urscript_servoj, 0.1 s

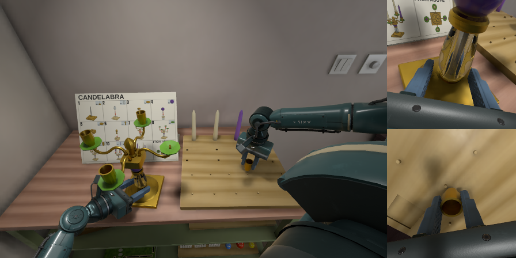R joints 71 91 -95 106 -97 67 -92, 334 -477 66, 0 0 -100, 95 32 0, 29. L joints 27 8 -43 74 83 -39 114, 502 -107 44, 28 -90 -33, -96 -29 0, 54. Torso joints 485. Base. Head -35 37. Camera 99 -50 567, 65 -46 -61, -58 -81 0
servoj([1.2451, 1.5798, -1.6651, 1.8557, -1.6969, 1.1652, -1.5988]) # right
rq_move(187) # right
servoj([0.4719, 0.1403, -0.7565, 1.2933, 1.4474, -0.6830, 1.9969]) # left
rq_move(129) # left
set_torso([0.485])
set_base([0.000, 0.000, 0.0000])
set_head([-0.6192, 0.6512])

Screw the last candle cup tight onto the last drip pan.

servoj([1.2619, 1.5924, -1.6397, 1.8671, -1.6821, 1.2068, -1.6058]) # right
rq_move(255) # right
servoj([0.4730, 0.1408, -0.7614, 1.2846, 1.4398, -0.6862, 2.0032]) # left
set_base([0.000, 0.000, 0.0002])
